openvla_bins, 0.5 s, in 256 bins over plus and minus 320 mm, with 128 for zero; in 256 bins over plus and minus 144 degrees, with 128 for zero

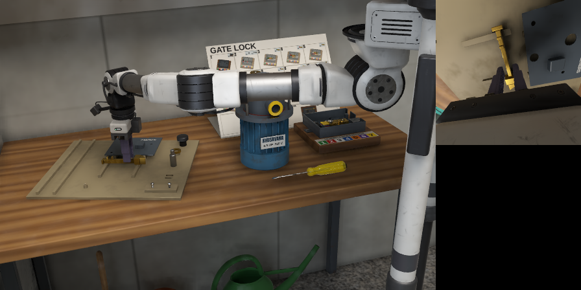R -255 31 1473, 4 91 42, 11 -42 90, 20. Base. Camera 663, -5 -91 -41

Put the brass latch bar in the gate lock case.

128 129 129 128 128 128 0 128 128 128
